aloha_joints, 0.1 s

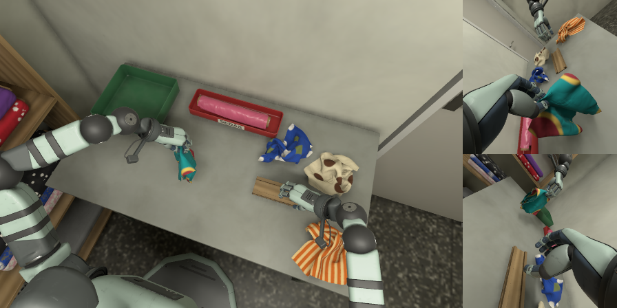R joints 146 67 40 99 37 -48 -104, 474 -268 149, 8 24 -97, 33 91 26, 39, tips 12 14 105, 18 66 105, 3 66 106, -11 65 102. L joints 139 38 58 99 35 -35 -73, 499 88 204, 4 -7 -100, -40 91 -8, 0, tips 13 -35 102, 17 -48 104, 3 -48 105, -11 -45 103. Torso joints 592. Base. Camera 220 -182 957, 39 15 -91, 34 -94 -1
[2.432, 0.667, 1.014, 1.736, 0.606, -0.609, -1.274, 0.00, 0.013, -0.035, 0.102, 0.017, -0.048, 0.104, 0.003, -0.048, 0.105, -0.011, -0.045, 0.103, 2.551, 1.164, 0.700, 1.733, 0.637, -0.845, -1.807, 0.49, 0.012, 0.014, 0.105, 0.018, 0.066, 0.105, 0.003, 0.066, 0.106, -0.011, 0.065, 0.102, 0.592, 0.000, 0.000, 0.000]

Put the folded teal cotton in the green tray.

[2.470, 0.673, 1.023, 1.763, 0.647, -0.536, -1.162, 0.00, 0.015, -0.045, 0.098, 0.017, -0.040, 0.101, 0.003, -0.045, 0.103, -0.011, -0.045, 0.103, 2.551, 1.164, 0.700, 1.733, 0.637, -0.844, -1.807, 0.49, 0.012, 0.014, 0.105, 0.018, 0.066, 0.105, 0.003, 0.066, 0.106, -0.011, 0.066, 0.102, 0.592, 0.000, 0.000, 0.000]
